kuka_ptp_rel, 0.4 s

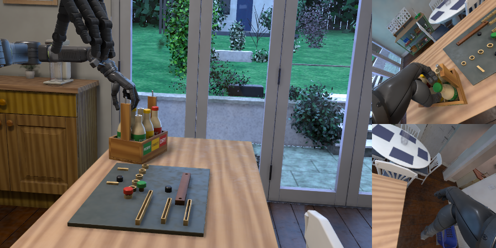R joints 114 38 -80 70 -110 95 -133, 594 -286 461, 0 0 -100, 94 -34 0, 96, tips 15 -12 123, 21 106 124, 4 106 125, -13 107 122, -28 104 102. L joints 101 104 -99 110 82 -55 13, 365 529 203, 1 -2 -100, -100 -9 -1, 35, tips 14 -22 124, 24 -72 125, 6 -72 125, -10 -41 62, -21 -39 57. Torso joints 323. Base. Camera 898 -899 494, -19 96 -23, 98 21 4

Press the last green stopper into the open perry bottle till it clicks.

R: PTP_REL {A1 -0.07, A2 0.01, A3 -0.01, A4 -0.05, A5 -0.01, A6 -0.07, A7 -0.03}
L: PTP_REL {A1 5.61, A2 -5.14, A3 7.01, A4 0.96, A5 1.21, A6 -12.72, A7 5.14}
L: GRIP(37.8)
L: SET_ring({ring_x 0.1, ring_y 0.0, ring_z 2.6})
L: SET_little({little_x -0.6, little_y -0.1, little_z 1.0})
